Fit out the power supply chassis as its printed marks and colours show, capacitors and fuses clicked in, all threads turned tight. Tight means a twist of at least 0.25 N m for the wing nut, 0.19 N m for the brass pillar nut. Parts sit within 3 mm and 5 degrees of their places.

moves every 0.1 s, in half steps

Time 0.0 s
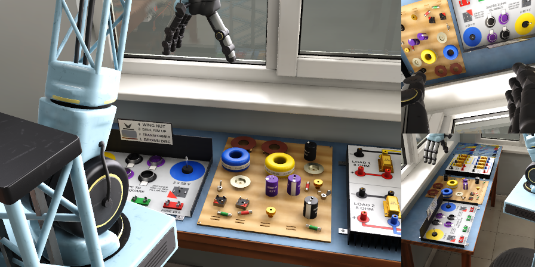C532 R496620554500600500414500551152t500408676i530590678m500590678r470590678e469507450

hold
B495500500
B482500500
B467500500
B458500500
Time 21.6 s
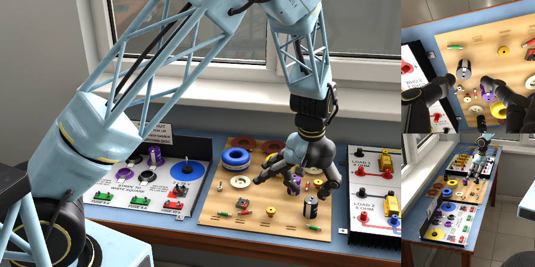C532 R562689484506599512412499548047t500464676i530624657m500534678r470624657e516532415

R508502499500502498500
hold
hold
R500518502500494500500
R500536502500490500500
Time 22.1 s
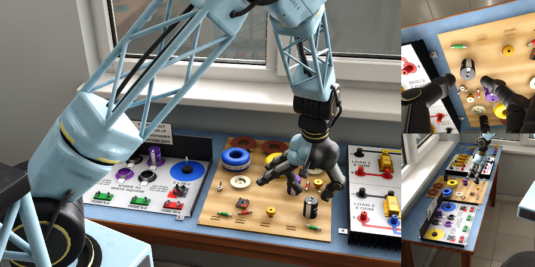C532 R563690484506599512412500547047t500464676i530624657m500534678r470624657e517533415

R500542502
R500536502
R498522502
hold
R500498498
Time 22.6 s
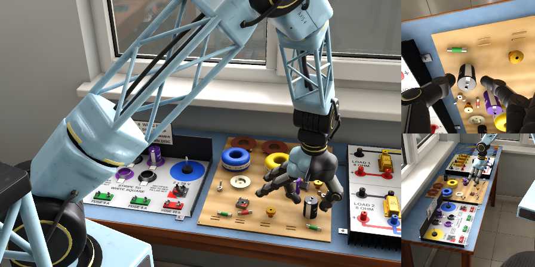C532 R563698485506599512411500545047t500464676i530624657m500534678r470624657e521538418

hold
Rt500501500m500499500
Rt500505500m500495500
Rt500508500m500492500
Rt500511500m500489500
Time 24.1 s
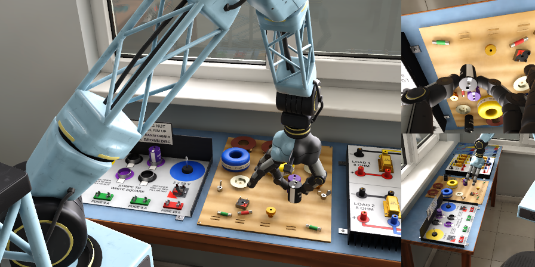C532 R551689492506599512409500542027t500474674i530605671m500524677r470606671e514531420

R398486562500492500500i500492505r500492505
R396492562500492500500i500491504r500493504
R394490564500492502500
R394490564500492502500
R396490562500492500500
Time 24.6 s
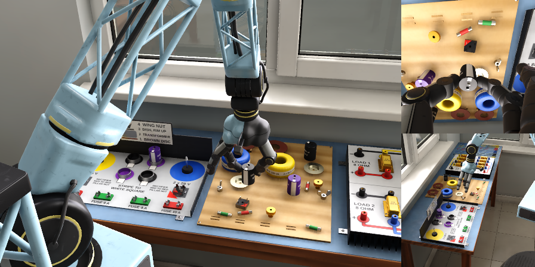C532 R522686509505599513406500535027t500474674i530595676m500524677r470599675e500526433

R394492564500490500500
R394492564500490502500
R398492562500492502500
R398490562500492500500
R394490564502492500500
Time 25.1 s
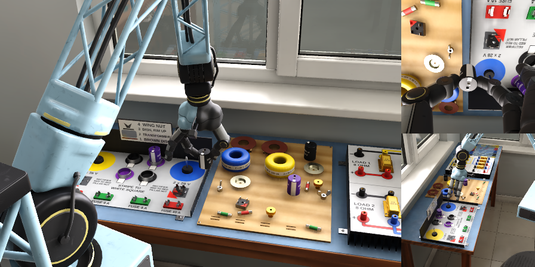C532 R493684526504599513404500527027t500474674i530595676m500524677r470598675e486524447

R394490562502492502500
R396492562500490502500
R398492564500490500500
R396492564500492500500
R396492562500492500500
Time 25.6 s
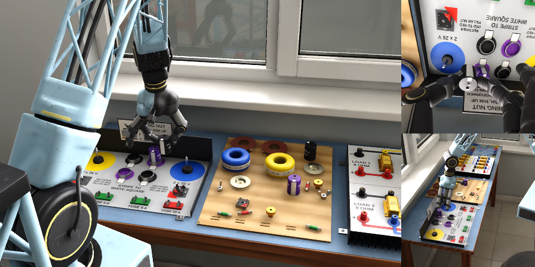C532 R464682544503599513402500519027t500474674i530595676m500524677r470598675e473526459

R396494562502492500500
R398500560502492500500
R411524552500492500500
R431548542500494502500
R461556526
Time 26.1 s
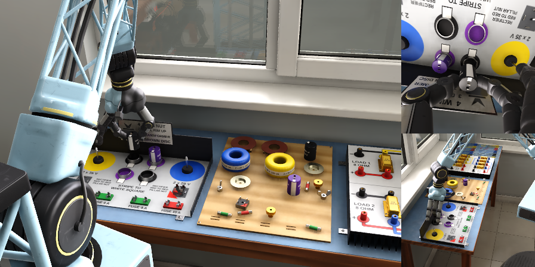C532 R441688558501599513401500513027t500474674i530595676m500524677r470598675e462533473

R487546507
R500524498
R502508498502500500500
hold
hold
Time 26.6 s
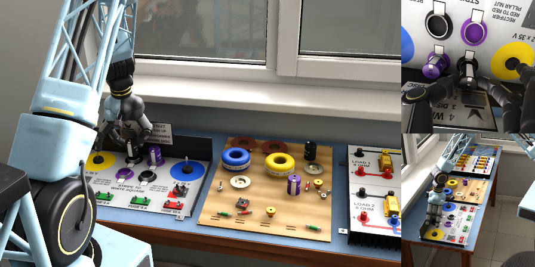C532 R440693558501599514401500513027t500474674i530595676m500524677r470598675e461537477

hold
hold
hold
R502498500
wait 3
R500504498500496500500
R502510498500494502500
R502514498500494502500
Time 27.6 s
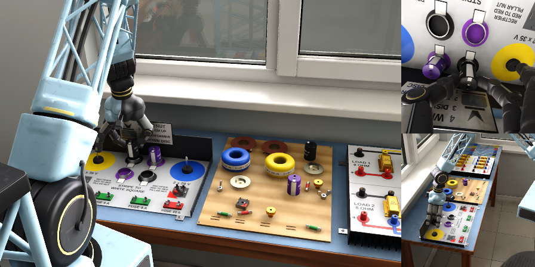C532 R441694558501599514401499511027t500474674i530595676m500524677r470598675e462537478

R500514498
R498512500500500500500
R498514500
R500516498
R500518498
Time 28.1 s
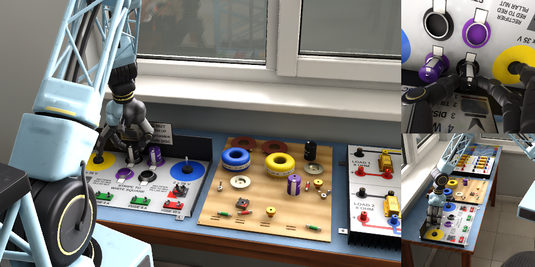C532 R441697558500599514400499510027t500474674i530595676m500524677r470598675e462539479

R500522498
R500524498
R500530498
R502534498
hold
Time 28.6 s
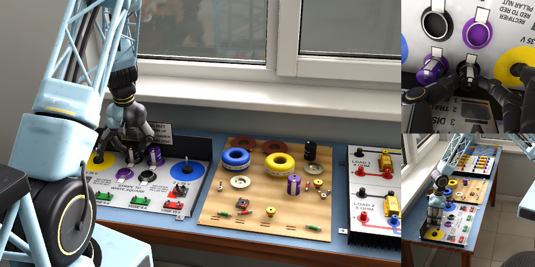C532 R441699558500599514400499510026t500475674i530595676m500524676r470598675e462540481

R500522498
R500512498
R500500498
R500498498
hold
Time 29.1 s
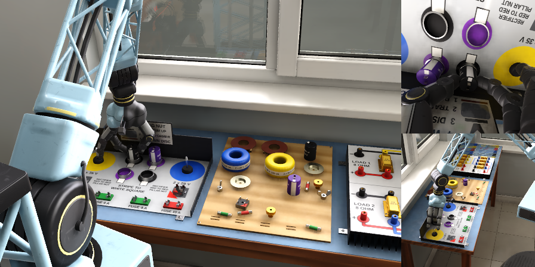C532 R441699558500599514400499510027t500474674i530595676m500524677r470598675e462540480

hold
Rt500519493m500469487
R500498498t500500499m500499500
Rt500499500m500500501
R500494498
R502476498t500501500m500500499
R511456495t500499500i500502499m500500499r500502499
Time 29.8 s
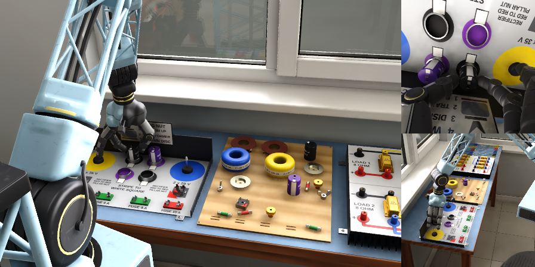C532 R441697558500599513400499510032t500472674i530595676m500527678r470598675e462539479

R540442485500502500500t500495500i500504498m500504499r500503498
R574440473502506500500t500490501i500516492m500509500r500514491
R601456462502508500500t500487501i500520489m500512501r500516490
R612472457502508500500t500488501i500516490m500511501r500516489
R616482457502508500500i500514490r500513490
